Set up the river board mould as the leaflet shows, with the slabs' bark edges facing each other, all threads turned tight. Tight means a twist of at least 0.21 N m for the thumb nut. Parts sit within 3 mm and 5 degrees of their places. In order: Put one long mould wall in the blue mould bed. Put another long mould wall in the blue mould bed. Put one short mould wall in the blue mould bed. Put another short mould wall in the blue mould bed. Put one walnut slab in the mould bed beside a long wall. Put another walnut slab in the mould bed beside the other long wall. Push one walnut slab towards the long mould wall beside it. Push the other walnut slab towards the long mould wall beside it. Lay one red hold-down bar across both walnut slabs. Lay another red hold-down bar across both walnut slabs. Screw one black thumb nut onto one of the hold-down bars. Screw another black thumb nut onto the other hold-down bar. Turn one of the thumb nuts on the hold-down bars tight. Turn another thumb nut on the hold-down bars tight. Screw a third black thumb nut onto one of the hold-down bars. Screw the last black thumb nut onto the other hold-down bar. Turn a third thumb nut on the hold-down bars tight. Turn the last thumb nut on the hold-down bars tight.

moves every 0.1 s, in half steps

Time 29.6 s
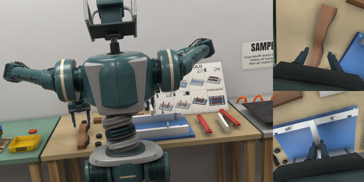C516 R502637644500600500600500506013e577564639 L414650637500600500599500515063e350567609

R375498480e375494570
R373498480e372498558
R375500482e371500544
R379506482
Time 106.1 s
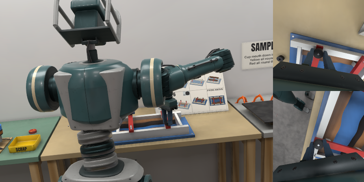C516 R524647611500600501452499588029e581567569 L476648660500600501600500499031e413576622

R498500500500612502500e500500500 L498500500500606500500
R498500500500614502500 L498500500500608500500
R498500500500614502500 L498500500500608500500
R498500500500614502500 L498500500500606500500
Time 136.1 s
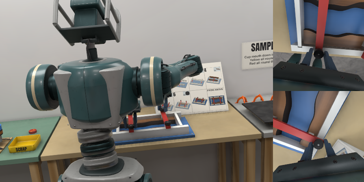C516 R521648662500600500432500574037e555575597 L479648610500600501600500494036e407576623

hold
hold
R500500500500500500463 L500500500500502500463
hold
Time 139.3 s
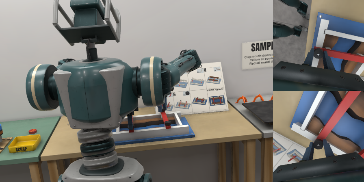C516 R521648662500600500430500429031e553569598 L479648609500600501502499600029e408571623

R502496502500524500500
L500498502502504500500
hold
R502496502500500500510 L500498502502500500510
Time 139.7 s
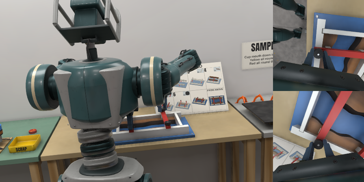C516 R521648662500600500427500432031e553569598 L479648609500600501506499600029e408571623

R502496502500500500506 L500498502502500500508
hold
hold
hold
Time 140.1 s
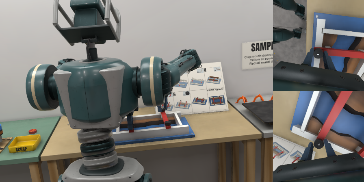C516 R521647662500600500426500432037e553569598 L479648610501600501506499600036e408571623

hold
R500502498500492500500 L500500498500492500500
R500500498500456500500 L500502498500456500500
R500500500500416500500 L500502498500418500500
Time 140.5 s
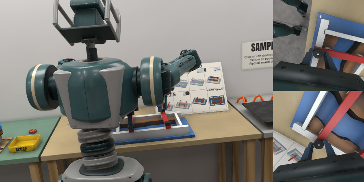C516 R521647662500600500442500418037e553569598 L479648610500600502485499599037e408571623

R500500500500396500500 L500500500500396500500
R500500500500394500500 L500500500500392500500
R500500500500392500500 L500500500500392500500e500498500
R500500500500392500500 L500500500500392500500
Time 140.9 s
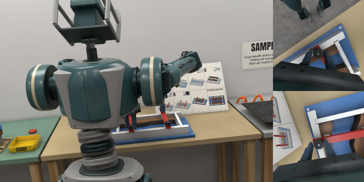C516 R521648662500600500517500401037e553571598 L479648610500600502420499560037e409572623

R500500500500392500500 L500500500500394498500
R498500500502392500500e500496500 L500500500500394498500
R500502500502394500500 L500500500500394500500
R500500500500394500500 L500500500500392500500
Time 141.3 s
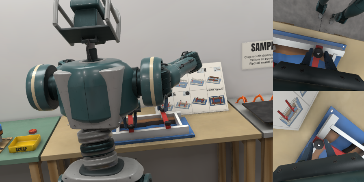C516 R521648662500600500582500442037e554571598 L479648610500600501401500486037e408572623

R500500500500394500500 L500500500500392500500
R500500500500394500500 L500500500500394498500
R500500498500392498500 L500500500500394498500
R500500498500390500500 L500500500500392500500
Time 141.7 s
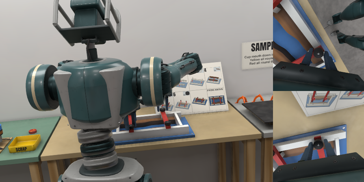C516 R521648662500600500600500507037e554573598 L479648610501600501432501427037e408573623

R500500500500392500500 L500500500500392500500
R500500500500394500500 L500500500500392500500e500498500
R500500500500392500500 L500500500500390500500
R500500500500392500500 L500500500500392500500
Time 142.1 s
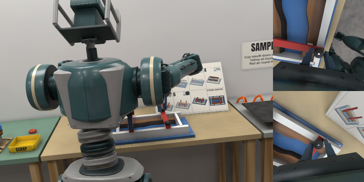C516 R521647662500600500558500581037e554574598 L479648610500600501514501401037e408573623

R500502500500392500500 L500500500500392500500
R500500500500392500500 L500500500500392500500
R500500500500394500500 L500500500500394500500
R500500500500390500500e498496502 L500500500502392500500
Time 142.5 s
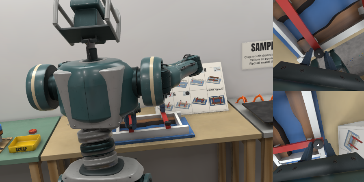C516 R521648662500600500484500599037e555575597 L479648610500600501580501440037e408575623

R500500500500392500500 L500500500502392500500
R500498500500400500500 L500500500500400498500
R500500500500436500500 L500500500500436498500
R500500500500474500500 L500500500500474500500
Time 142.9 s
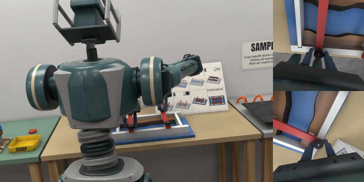C516 R521647662500600500432500574037e555575597 L479648610501600502600499493037e407576623

hold
R500500500
R500500500500502500463 L500500500500502500463
hold
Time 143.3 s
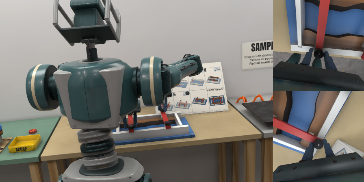C516 R521647662500600500432500573031e555575597 L479648610500600501600500494033e407576623

R500500500500500500500
hold
R500500500500508500500 L498500500500508502500
R500500500500544500500 L498500500500546502500
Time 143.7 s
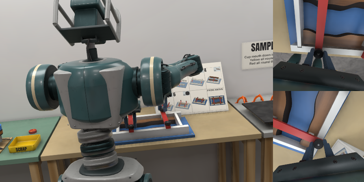C516 R521647662500600500436500577031e555575597 L479648610501600501599500488029e407576623

R500500500500586500500 L498500500500588502500
R500500500500608500500 L498500500500610502500
R500500500500610500500 L498500500500612502500e504486502
R500500500500612500500e497494504 L498500500500616502500
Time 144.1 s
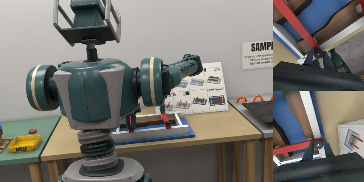C516 R521648662500600500507500600031e555575597 L480648610501600501562500422029e407575623

R500500500500612500500 L498500500500616502500
R500500502500612500500 L496498500502614502500
R500500502500612500500 L496498500502614502500
R500500502500612500500 L496498500502616502500
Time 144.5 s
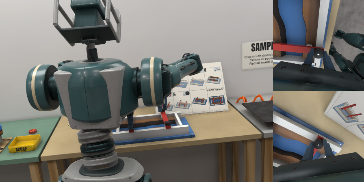C516 R521648662500600500577500564031e554574598 L480648609501600501484501401029e408574623

R500500502500612500500 L496498502500616502500
R500500502500612500500 L496498502500616502500
R500500502500610500500 L496498502500612500500
R500500502500612500500e498490502 L496498502502614500500
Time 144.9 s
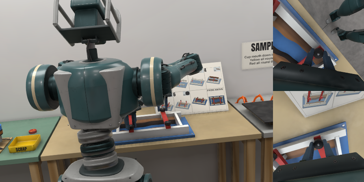C516 R521648662500600500599500488031e554573598 L480648609501600501416501445029e408573623

R500500502500610500500 L498498502502614502500
R500498502500612500500 L498498502502616502500
R500498502500612500500 L498498502500614502500
R500498502500612500500 L498498502500614502500
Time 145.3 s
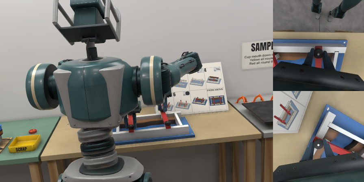C516 R521648662500600500560500420031e554572598 L479648609501600501403500525029e408572623

R500498502500610500500 L498498502500614502500
R500498502500612500500 L498498502500616502500
R500498502500606500500e496488500 L498498502500608502500
R500498502500572500500 L498498502502574500500e500492500
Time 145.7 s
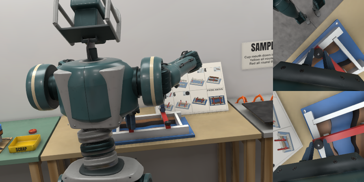C516 R522648662500600500489500401031e553571598 L479648609500600501446499584030e408572623

hold
R498498502500506500500
L498498502500506502500
hold
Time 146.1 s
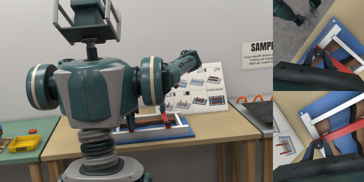C516 R522648662500600499484499401029e553570598 L479648609501600501451499587030e408571623

hold
R498498502502536500500
R498498502502564500500
R498498502500550500500
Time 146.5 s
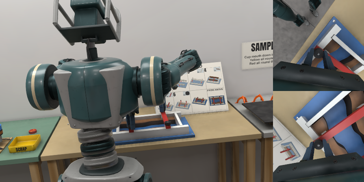C516 R521648661500600500459500409029e553569598 L479648609500600501452499588030e408571623

hold
R498498502500510500500
hold
hold
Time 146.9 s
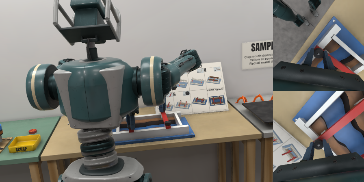C516 R521648661500600499456500410029e553569598 L479648609500600501452499588030e408571623

R498498502500506500531 L498498502500502500530
hold
L500500500500502500500
hold
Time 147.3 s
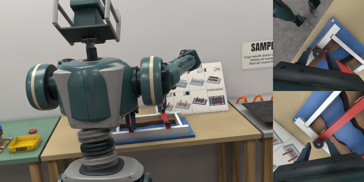C516 R521647662500600500454500411056e552569599 L479648610500600501453499588057e408571623

hold
hold
R500496500 L498494500
R501476494500498500500 L492472499
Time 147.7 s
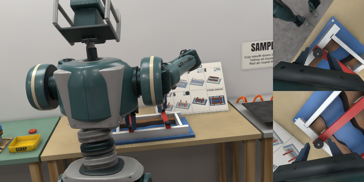C516 R521647662500600499454500411060e553569598 L479647610500600501453499588060e408571623

R504454481500496500500 L478450499
R508446451500490500500 L443444495
R513450422500484500500 L410450493
R516456401500482500500 L390456493
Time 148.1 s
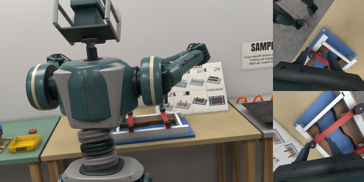C516 R523637652500600500460500408060e561562592 L468637609501600501453499588060e396564622

R518462395500480500500 L386462492
R519466393498480500500 L382466492e379476466
R519466393498478500500 L382468492498500502500e378478454
R517466393498478500500 L382466492e374482441
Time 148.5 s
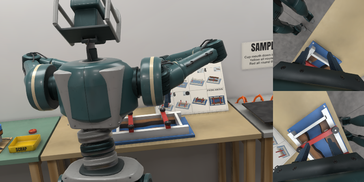C516 R527628627500600501476501403060e575558576 L440628607500600501453499588060e370559616

R518466397498480500500 L386466491e379490430
R514474416498484500500 L408474493498500500500
R511482440498488500500 L433482494
R506492469 L464490498498500502500
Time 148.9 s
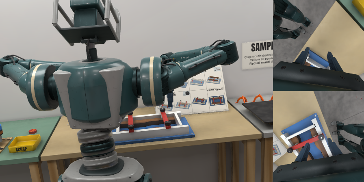C516 R530623611500600501486501401060e584558562 L423623605501600500453500588060e349559602

hold
hold
R500500500498500500500
R500500500
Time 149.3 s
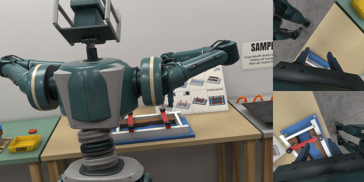C516 R530623611500600500486500401060e584558561 L422623606500600500453500588060e348559601

hold
hold
hold
hold
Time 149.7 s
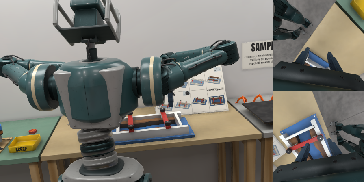C516 R530623611500600500486500401060e584558561 L422623606500600500453500588060e348559601

hold
hold
hold
hold
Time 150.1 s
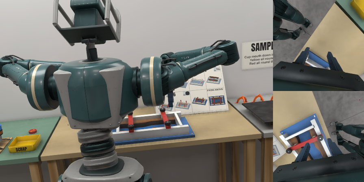C516 R530623611500600500486500401060e584558561 L422623606500600500453500588060e348559601

done
